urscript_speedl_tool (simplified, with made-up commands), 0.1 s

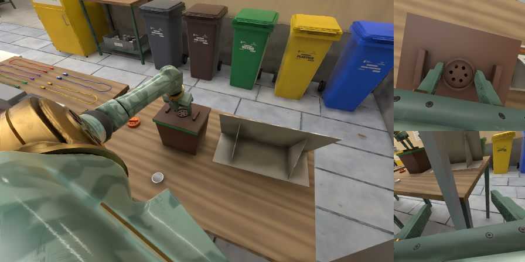R 381 647 -85, -8 15 99, 100 -2 8, 110. L -62 538 630, 13 94 31, 92 0 -39, 57. Base. Head 48 47. Camera 739, 0 73 69, 100 0 0

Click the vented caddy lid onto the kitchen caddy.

right: speedl(in_tool([0.000, 0.000, 0.000, 0.00, 0.00, 0.00]), a=5)
right: rq_move(0)
left: speedl(in_tool([0.002, 0.001, -0.020, 0.00, 0.00, 0.00]), a=5)
left: rq_move(145)
set_base([0.000, 0.000, 0.00])
set_head([0.00, 0.00])
